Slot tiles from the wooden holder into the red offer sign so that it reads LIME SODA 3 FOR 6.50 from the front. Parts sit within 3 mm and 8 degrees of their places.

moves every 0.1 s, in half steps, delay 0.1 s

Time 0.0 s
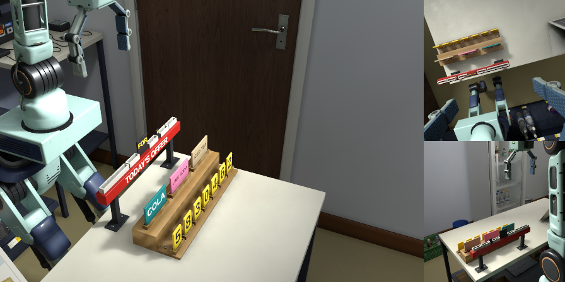C533 R447587459500600500461500408138e392542522

hold
R508506502500504500500
R518512504500512500500
R533524509500522500500
R547534511500530500500
R556542513500536500500
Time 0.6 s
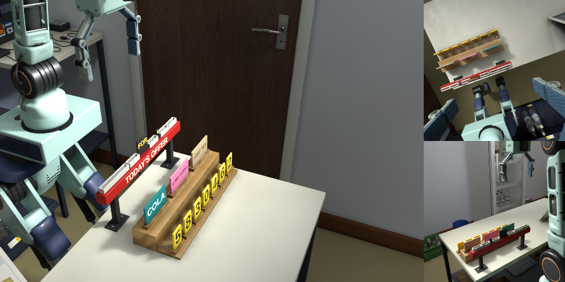C533 R453591460500600500447500415138e394542521

R560544514500538500500
R560542516500538498500
R558542516500536498500
R556542513500538498500
R558542514500538500500
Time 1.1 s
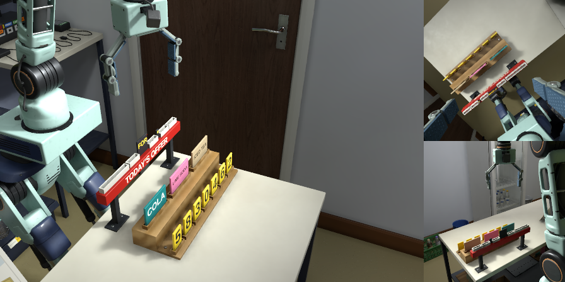C533 R469603464500600501421500439138e403544519

R560542514500538500500
R560544514500538498500
R558544514500538498500
R558542514500538498500
R558542514500538500500
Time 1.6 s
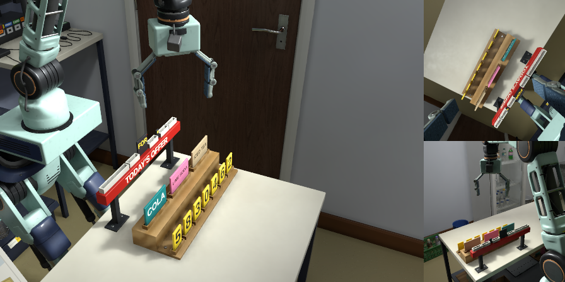C533 R485615468499600501404500471138e414548517

R558542514500538498500
R558544514500538498500
R558542514498538498500
R560544514500538500500
R558542516500538500500
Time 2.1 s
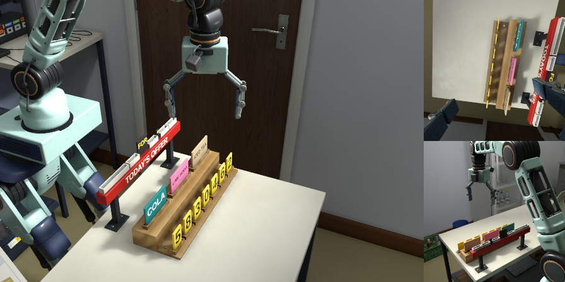C533 R501626472500600501400500507138e427555517

R558544514500538498500
R558542516500536498500
R549536510500530500500
R537526507500524500500
R522514504498514498500
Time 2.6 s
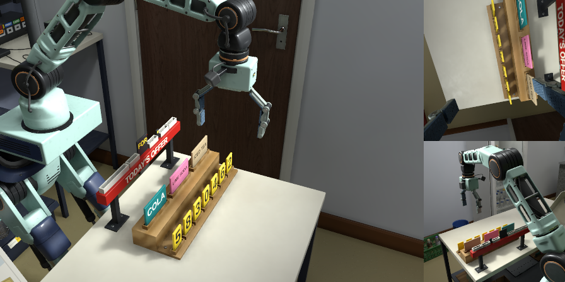C533 R515636475499600501407499537138e439564516

hold
hold
hold
R496502499500500500460
R482506498500500500460
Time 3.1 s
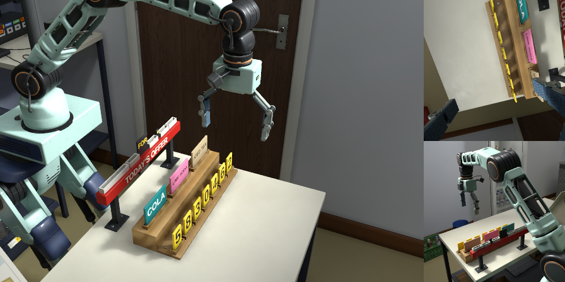C533 R516637475500600500408500539136e439564517

R462510496500500500460
R436516495500500500460
R416522493500500500460
R404526491498500500460
R404528491498500502460
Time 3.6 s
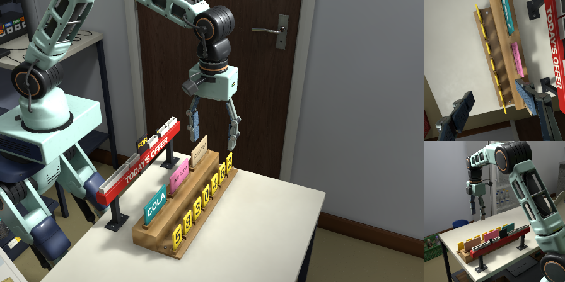C533 R501641474501600500408501539077e429556519

R412540492500500502460
R427550496
R453550499
R477542502
R494524501
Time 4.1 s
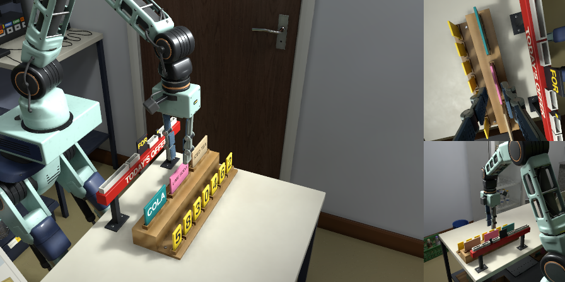C533 R482653473501600500408501539030e417549521

R498508500
hold
hold
R502516500
R502534502
R502544502502500502500
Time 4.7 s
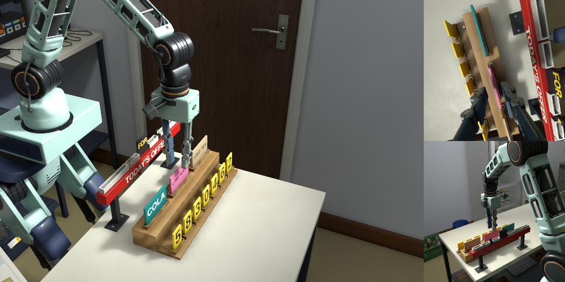C533 R482657473500600500408500539030e419550520

R500542502502500500470
R500530500500500500500
R500512500
R500504502
hold
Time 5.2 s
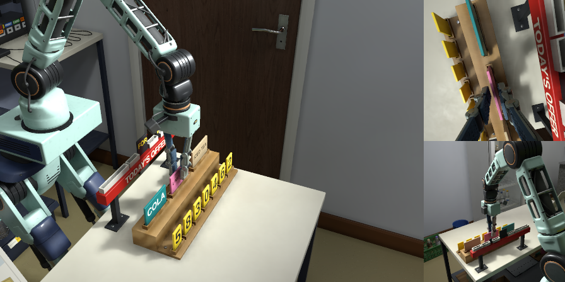C533 R482665473499600500408499539011e422552519

hold
hold
hold
R500480500
R500456498
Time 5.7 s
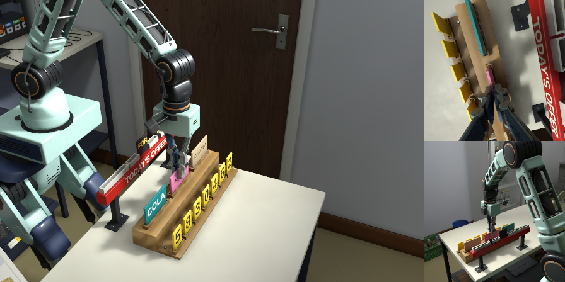C533 R482664473500600500408500539004e421551520

R495426495
R488408487
R467414469
R447434449
R436448434
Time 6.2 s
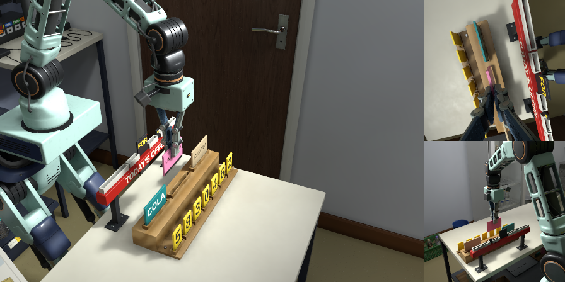C533 R477645468500600500408500539004e413548521

R428458431
R424464432
R426470440
R425492467
R426516493
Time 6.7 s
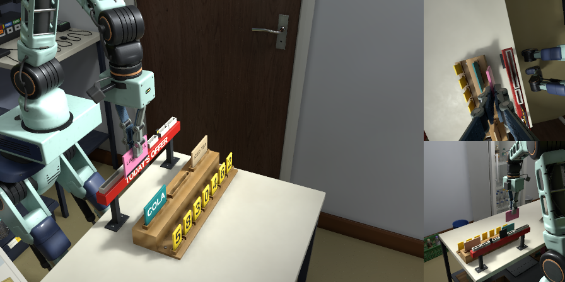C533 R457635452500600501408500539004e405545518

R438528512
R454526515
R478516510
hold
hold
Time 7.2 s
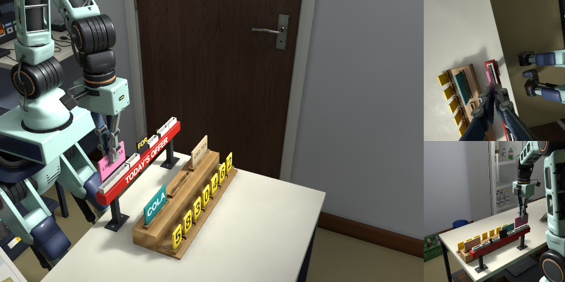C533 R445640454500600500408500539004e396542521

hold
R500508502
R500516502
R500520502
R500520500
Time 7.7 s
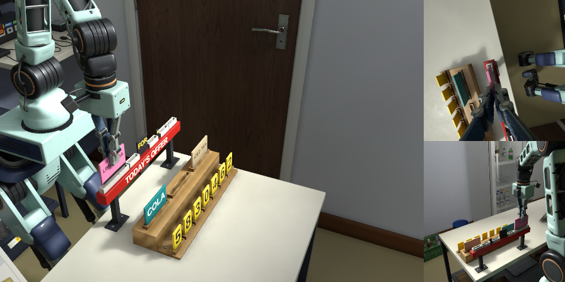C533 R445643454500600500408499539004e397543520

R500522500
R500520500
R500510500
hold
hold
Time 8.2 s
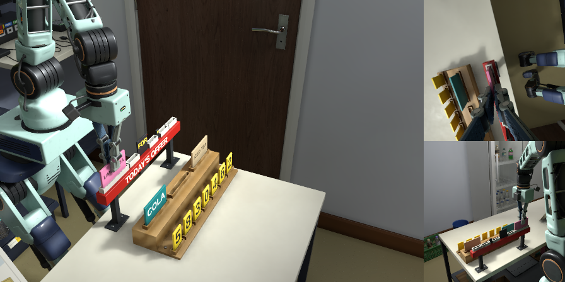C533 R445646454500600500408500539004e398543520

R500504500500500500510
hold
hold
hold
R500488500500500500514
R500468500
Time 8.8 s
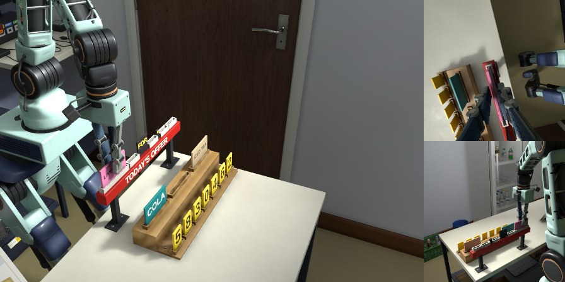C533 R445647454500600500408500539016e398543520

R504450501
R510438500
R529454500
R553490500
R578522499
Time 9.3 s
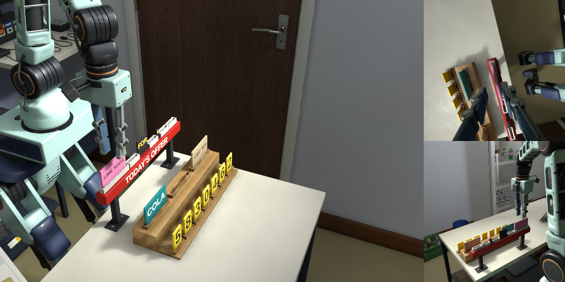C533 R448635454500600500408500539030e396542521

R594538500
R602546502
R602546500
R604548500
R602548500
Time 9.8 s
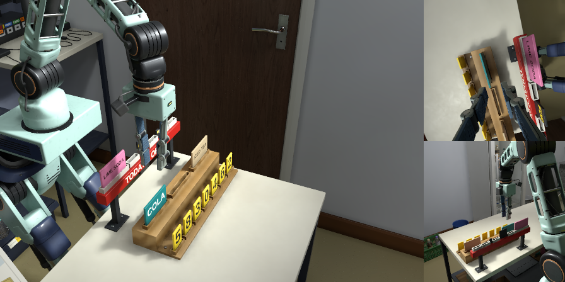C533 R475645454499600501408499539030e420552514

R587556501
R569570500
R546572497
R521560496
R507538497
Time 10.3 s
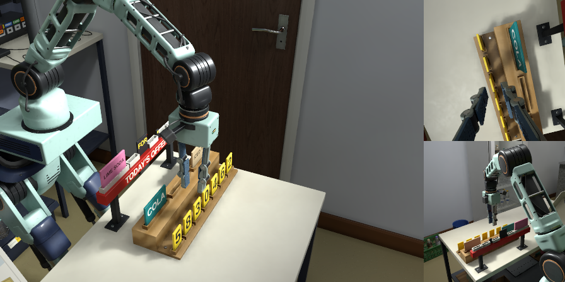C533 R493660454499600501408498539030e433562509

R500516500
hold
hold
hold
hold
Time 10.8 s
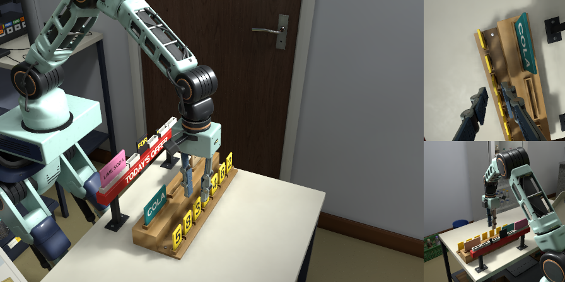C533 R494665454500600500408500539030e434563509

hold
R498516498
R498534498
R500546500
R500542500500500500470
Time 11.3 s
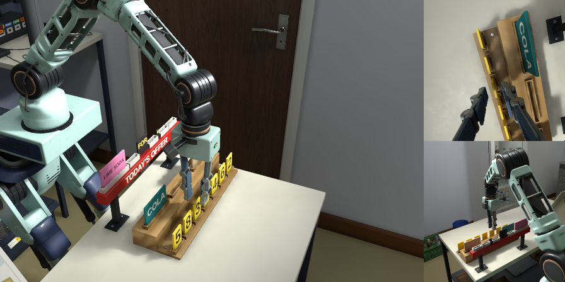C533 R494670453499600500408499539030e436565508

R500528500
R500514500
R500504500
hold
hold
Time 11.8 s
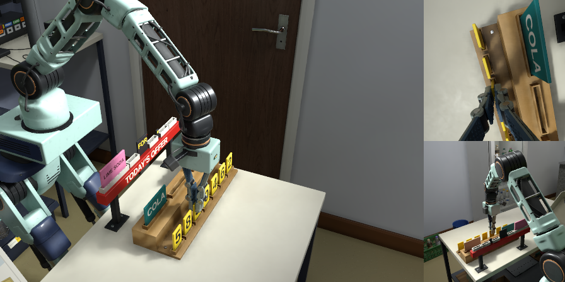C533 R494675453500600500408499539004e437566507

R500484500
R500462500
R500432500
R495414503
R482408509
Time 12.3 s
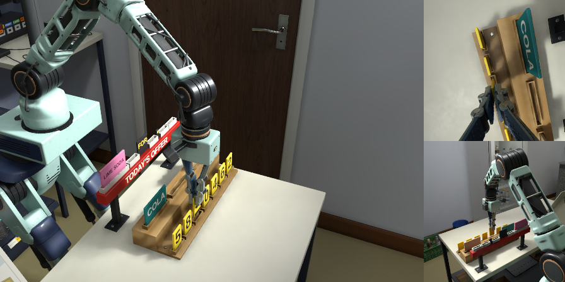C533 R494665453500600500408500539004e433562509

R464412517
R444424525
R431436531
R423442536
R421444537
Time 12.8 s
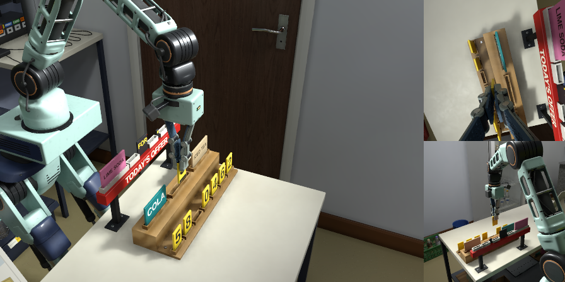C533 R480644460500600500408500539004e415549518

R423452536
R423464536
R424490532
R429516529
R444526523
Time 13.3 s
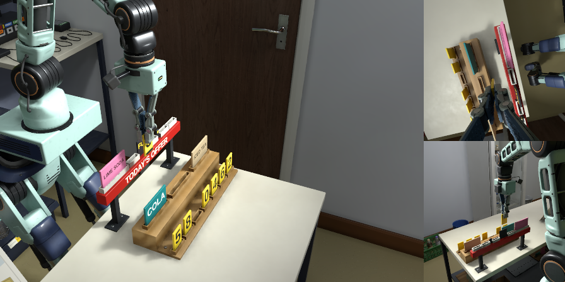C533 R460636469500600500408500539004e395542525

R464522515
R482512509
hold
hold
hold
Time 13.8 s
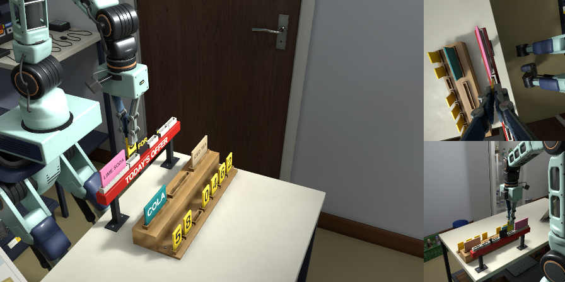C533 R453640472500600500408499539004e391541526

R500508500
R500516500
R500522500
R500522500
R500522500
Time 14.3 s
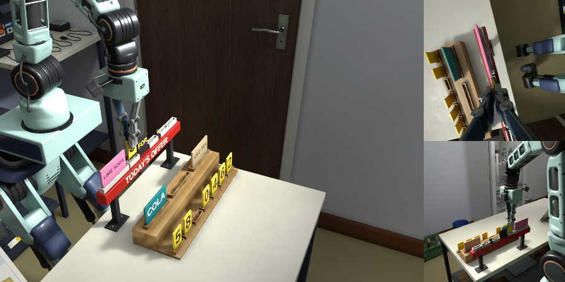C533 R453643472499600501408499539004e392541526

R500520500
hold
R500504500
hold
hold
R500504500500500500510
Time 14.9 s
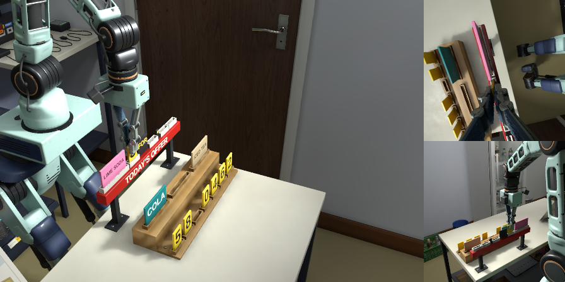C533 R453646472500600500408500539004e393541525

hold
hold
hold
R500488500500500500514
R500470500
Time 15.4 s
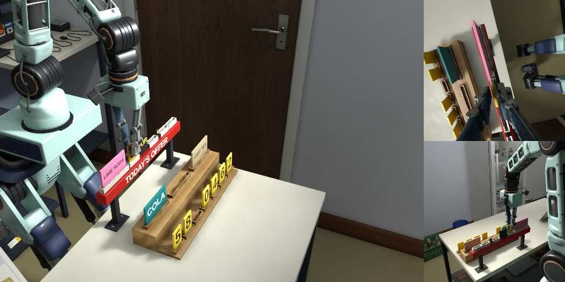C533 R453647472500600500408499539017e393541525

R504450501
R510438502
R525452509
R547486518
R573514525
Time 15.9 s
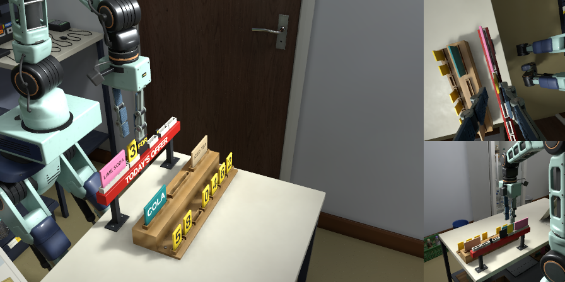C533 R457635473500600500408500539030e392541526

R590530530
R595536533
R595538533
R597538534
R598538532
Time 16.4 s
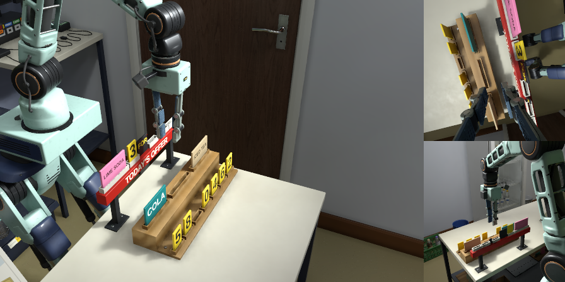C533 R481643482499600500408499539030e413547524

R596538531
R594540531e574540507
R586550529
R565564521
R539566508
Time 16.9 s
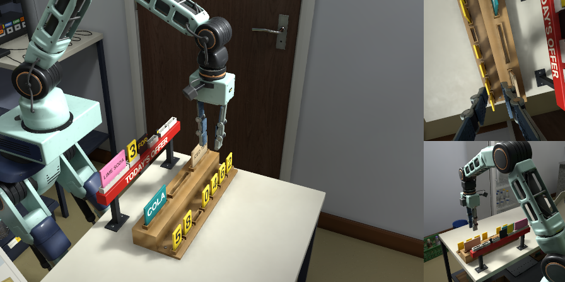C533 R506655490499600500408499539030e433558524

R518558500
R506538499
R500516500
hold
hold
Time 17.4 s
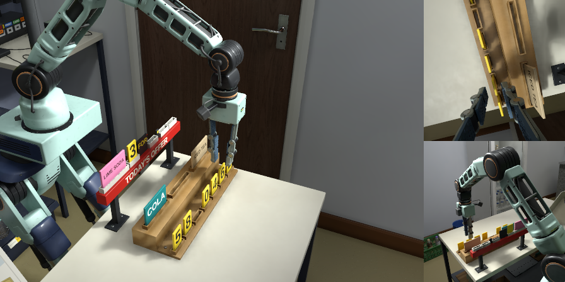C533 R509666490499600500408499539030e437561524

R500500498
hold
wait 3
R500516500
R500532500
R500544500
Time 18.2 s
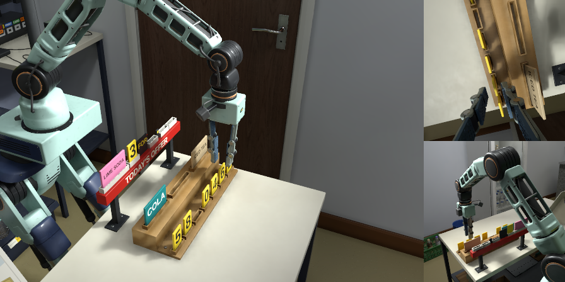C533 R509668490500600500408499539030e438562523

R500542498500500500470
R498528500
R500514500
R500504500
hold
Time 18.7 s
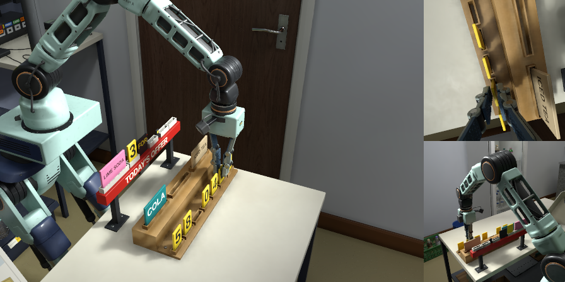C533 R509675490499600500408499539006e440564523

hold
R500482500
R500460500
R500430500
R494412499
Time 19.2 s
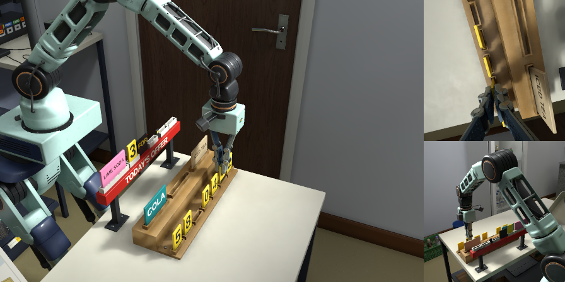C533 R509670490500600500408500539004e437562524

R476406499
R453412499
R431426498
R417438498
R411446496
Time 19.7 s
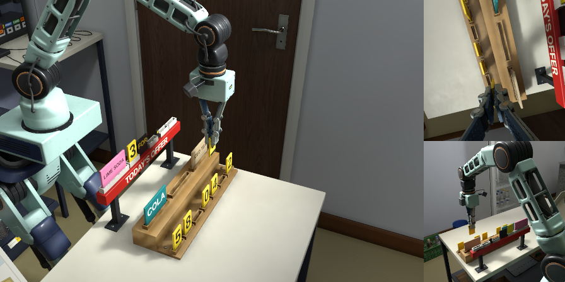C533 R498647490500600500408500539004e420550526

R411448496
R410452500500500502500
R410464502
R414490511
R425516520
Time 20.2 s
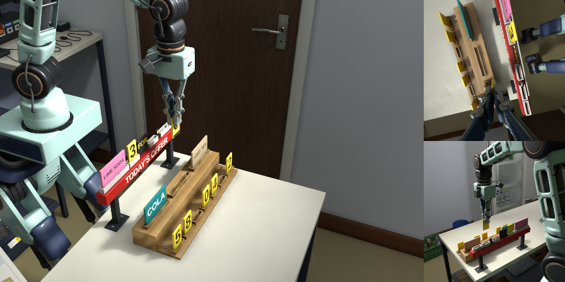C533 R476636490501600500408501539004e400543528

R443526521
R460522516
R480514508
hold
hold
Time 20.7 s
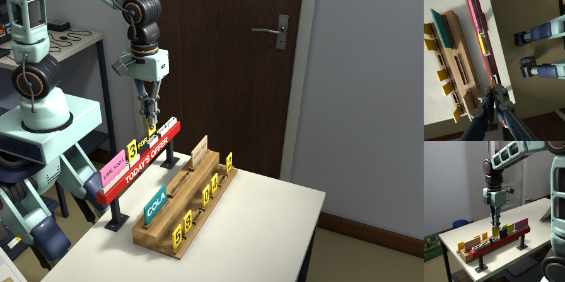C533 R462640494500600500408500539004e388541529

hold
R500508500
R500516500
R500520500
R500520500
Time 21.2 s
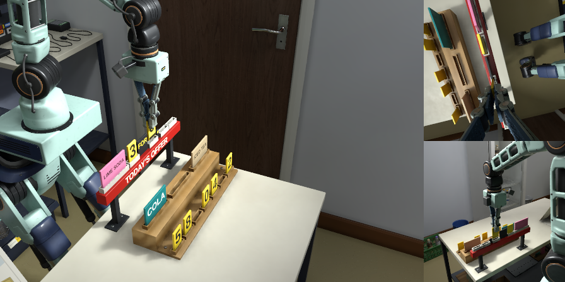C533 R462642494499600500408499539004e389541529

R498522500
R500520498
hold
R500502500
hold
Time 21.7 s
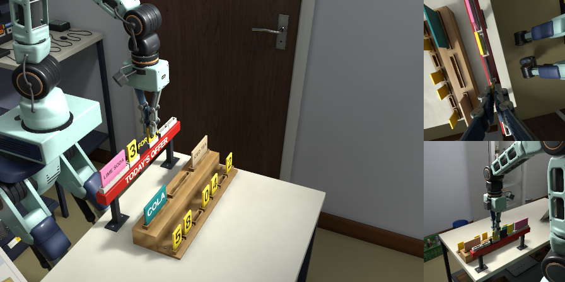C533 R462646494500600500408499539004e391541529

hold
R500502500500500500510
hold
hold
hold
R500500500
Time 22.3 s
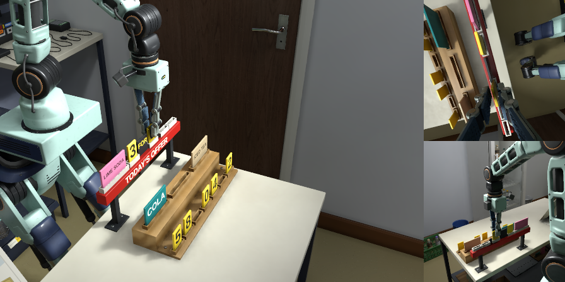C533 R462647494500600500408500539016e391541529

hold
R500490500500498500514
R500472500
R500452498500500500500
R504438493
R509450477
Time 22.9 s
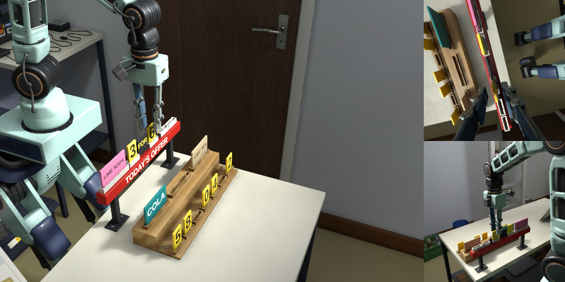C533 R462641494500600500408500538030e388541529

R515478454
R522508433
R528524414
R531532404
R532534402
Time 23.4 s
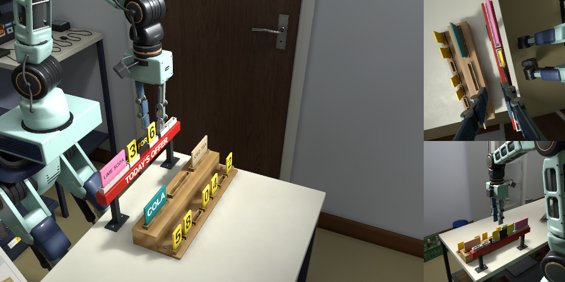C533 R467637480499600501408499539030e397542526

R530532402
R530532402
R531532404
R531532404
R531534404
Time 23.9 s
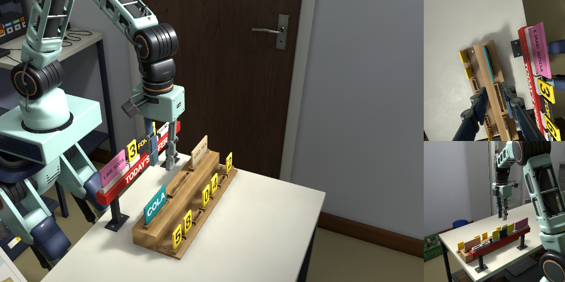C533 R475645454499600501408499538030e418551515

R531536404
R529546418
R524562440
R517564465
R509556485
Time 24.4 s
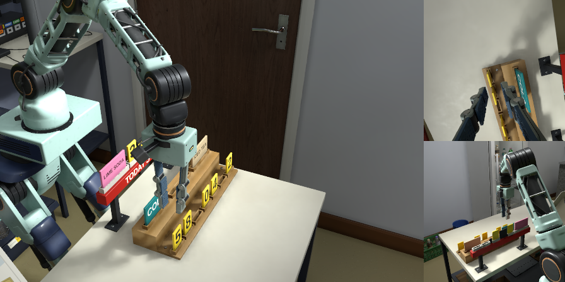C533 R482657431499600501408499538030e432566498

R505536497
hold
hold
hold
hold
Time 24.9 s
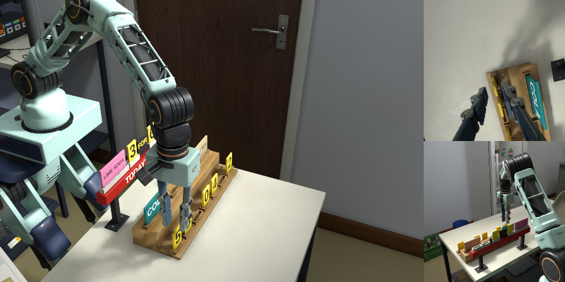C533 R484665429500600500408500538030e434569496

hold
hold
R500500502
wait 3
R502516500
R502532500
R500544500
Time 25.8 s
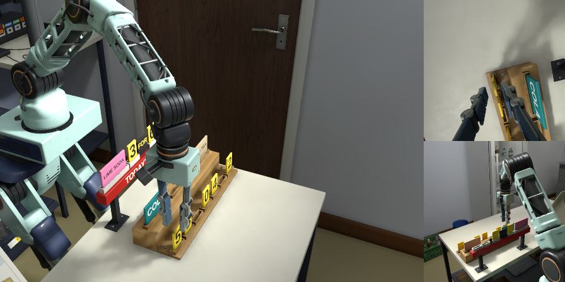C533 R484668429500600500408500538030e435570496

R500544500500500500470
R500530500
R500514500
hold
hold
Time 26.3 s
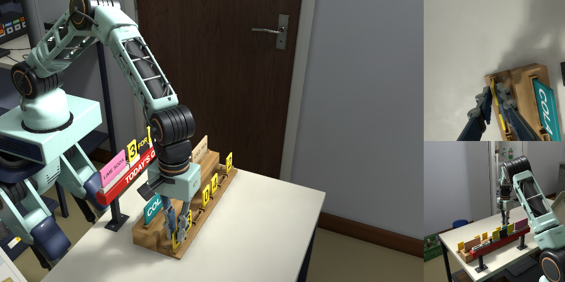C533 R484675429500600500408499538004e437572495

hold
R500480500
R500458500
R500428502
R501410506
